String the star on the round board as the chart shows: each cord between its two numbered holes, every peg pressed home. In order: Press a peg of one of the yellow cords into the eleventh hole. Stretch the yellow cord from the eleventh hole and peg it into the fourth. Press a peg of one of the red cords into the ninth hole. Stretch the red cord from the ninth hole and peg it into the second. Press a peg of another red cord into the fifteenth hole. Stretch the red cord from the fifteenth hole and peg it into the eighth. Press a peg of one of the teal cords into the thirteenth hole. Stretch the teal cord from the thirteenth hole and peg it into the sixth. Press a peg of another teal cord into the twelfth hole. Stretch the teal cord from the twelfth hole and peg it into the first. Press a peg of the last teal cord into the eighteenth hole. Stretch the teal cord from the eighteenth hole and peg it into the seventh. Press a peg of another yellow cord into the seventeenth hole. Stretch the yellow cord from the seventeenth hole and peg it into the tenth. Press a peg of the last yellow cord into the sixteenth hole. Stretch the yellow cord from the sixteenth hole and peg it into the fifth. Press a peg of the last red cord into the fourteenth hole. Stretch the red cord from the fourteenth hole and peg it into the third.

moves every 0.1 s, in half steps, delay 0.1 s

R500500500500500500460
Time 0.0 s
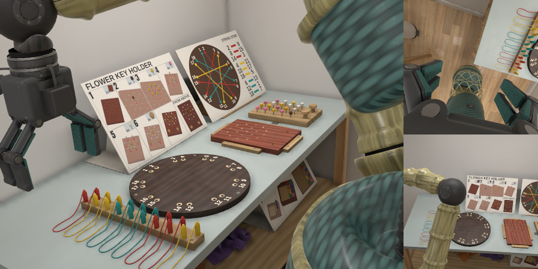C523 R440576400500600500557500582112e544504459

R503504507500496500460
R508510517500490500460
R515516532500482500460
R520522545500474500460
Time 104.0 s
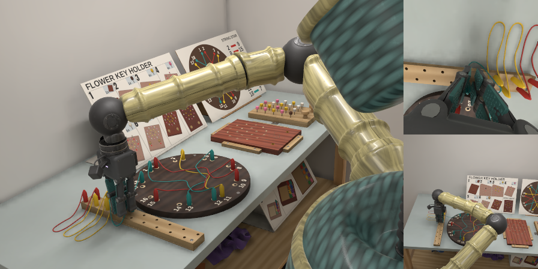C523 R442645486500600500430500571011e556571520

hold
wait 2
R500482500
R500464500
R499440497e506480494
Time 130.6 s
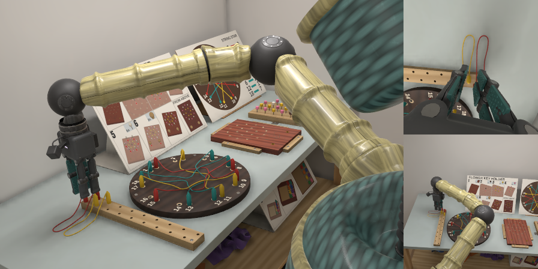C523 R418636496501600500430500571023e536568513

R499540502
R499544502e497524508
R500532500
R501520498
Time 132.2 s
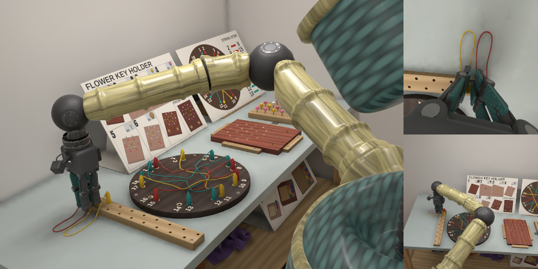C523 R418644496500600501430500571011e536572515

R504430501500504500500e509476494
R517436504500516500500e520478499
R532452510500528500500e534478504
R549472514500534500500
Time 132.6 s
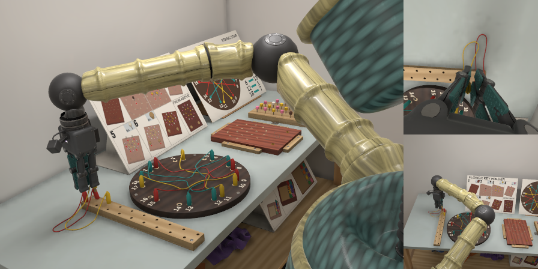C523 R421630497500600501436499577011e541565514

R558488518498536499500
R560502519498536499500
R560508519500536500500e560502514
R561512517501534498500e559508516
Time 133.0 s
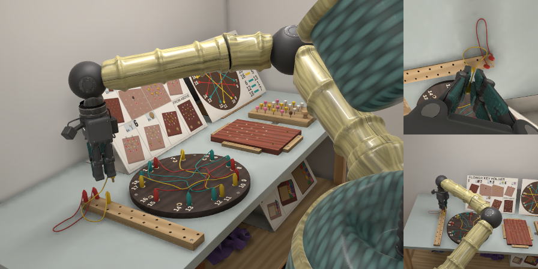C523 R433628501499600500459500591011e554564517

R561512517499534497500
R556512516498532499500
R549512514500528500500
R537506510501520498500
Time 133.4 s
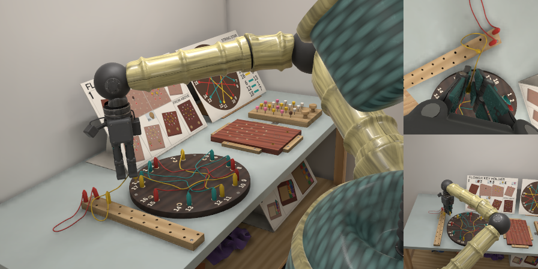C523 R446631505500600500483500599011e566565519

R521502505501512498500
R511502502500508500500
hold
hold
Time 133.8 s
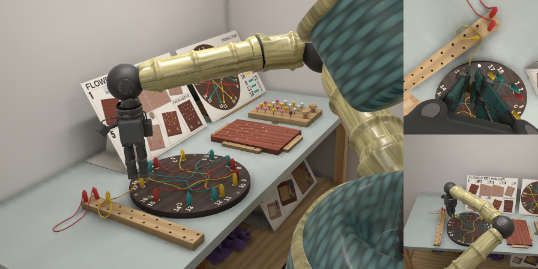C523 R450632506500600500492500600011e569565520

hold
hold
R501500498
hold
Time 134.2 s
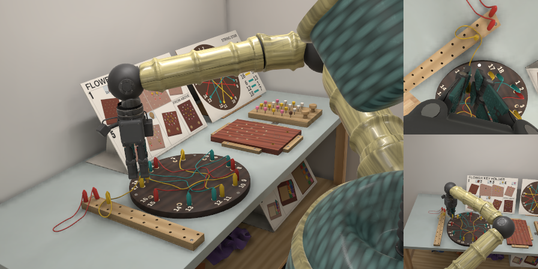C523 R450632506500600500492500600011e570565520

hold
hold
R500514500
R502530501e497516505
R502538501e496520507
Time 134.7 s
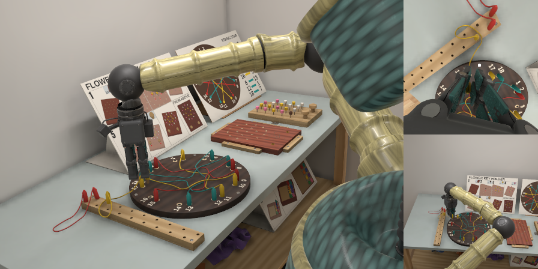C523 R450634506500600500492500600011e570567520

R501538503e496518507
R500530500500500500500
R499524497
R501520498
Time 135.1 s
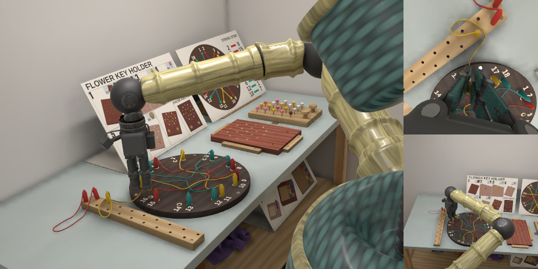C523 R451641506500600500492500600011e569569521

R500520500
R500520500
R500522500
R500520500
